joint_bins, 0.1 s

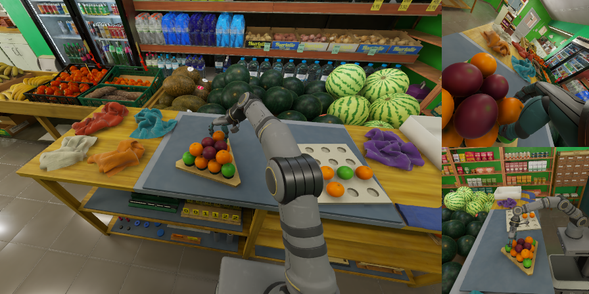R joints -19 39 -4 60 38 59 -64, 575 259 108, 2 5 -100, 39 92 5, 48, tips 12 9 104, 18 70 105, 3 69 105. Torso joints 381. Base. Camera 22 171 577, 72 10 -69, 14 -99 0

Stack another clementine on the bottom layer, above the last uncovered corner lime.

128 127 128 130 128 127 127 107 129 124 129 128 130 129 128 130 129 128 128 128 128
